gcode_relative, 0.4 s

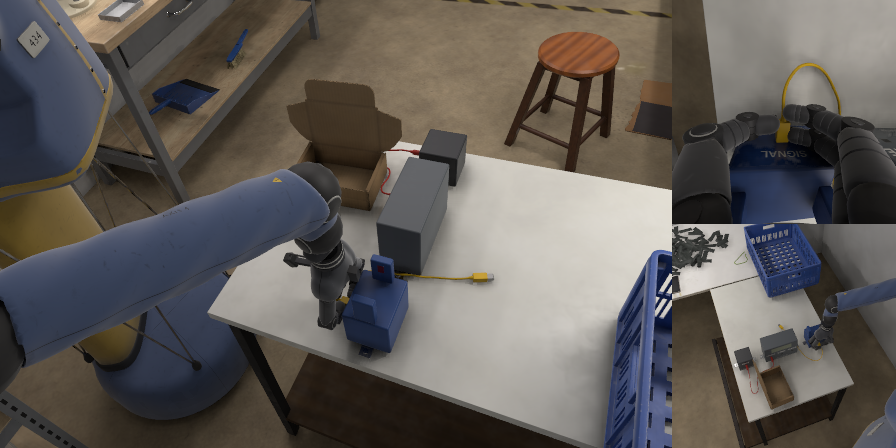R 629 -436 40, 5 13 -99, 46 88 14, 6, tips 0 -17 159, 15 8 161, -15 15 161. Base. Camera 661 -994 894, -2 66 -75, 99 -11 -12

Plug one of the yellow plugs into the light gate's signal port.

G91 G1 X-1.3 Y1.6 Z-1.5 A0.1 B0.1 C0.1 S0.0
M100 (thumb) 0.0 -10.7 5.1
M100 (index) 0.0 13.5 3.7
M100 (middle) 0.0 9.6 3.1
